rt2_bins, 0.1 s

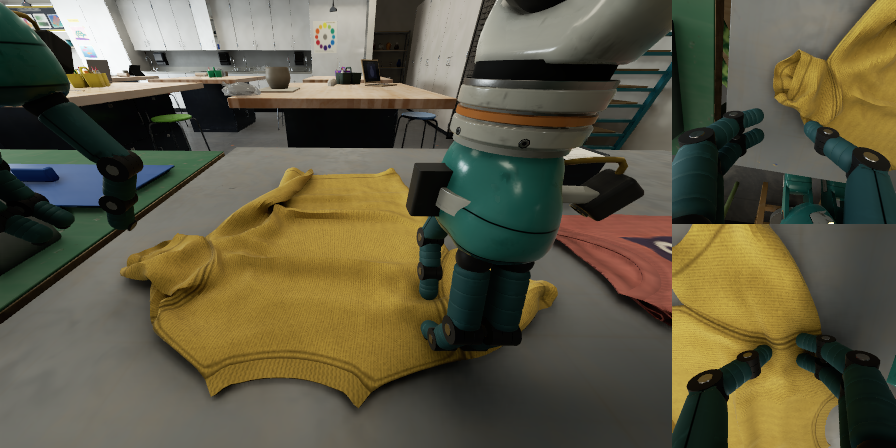R 319 -93 17, 0 0 -100, -100 1 0, 24, tips 0 -21 145, 12 20 146, -12 20 146. L 355 222 92, 0 0 -100, 14 -99 0, 40, tips 0 29 145, 12 -28 146, -12 -28 147. Base. Head 0 35. Camera 192 0 198, 82 0 -57, 0 -100 0

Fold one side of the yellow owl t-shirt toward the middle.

0 128 128 128 128 128 128 204 128 128 128 128 128 128 128 128 128 131 130 128 128 128 116 173 128 128 128 128 128 128 128 128 128 128 128 128 128 128
